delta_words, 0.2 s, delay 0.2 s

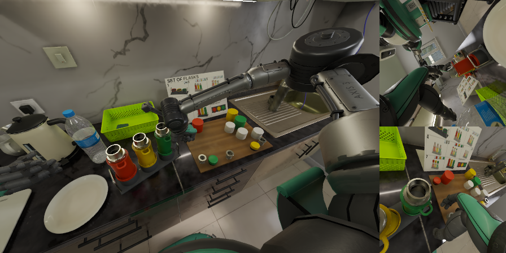R -38 402 339, -15 98 -13, 44 19 88, 61, tips 15 10 124, 23 87 126, 7 86 125, -10 40 66, -21 40 60. L -416 322 201, 38 20 90, -92 1 38, 96, tips 15 12 123, 22 -105 124, 4 -106 125, -13 -107 121, -28 -105 102. Base. Head -23 40. Camera 552, 1 67 74, 100 -1 0

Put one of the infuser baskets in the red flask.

R right 49 down 43 away 4 tipaway 3 ccw 1 tipright 1 close 3t500500500i500498500m500498500r501500499l500500500 L right 0t500501500i500500500m500500500l500500500 B500500500
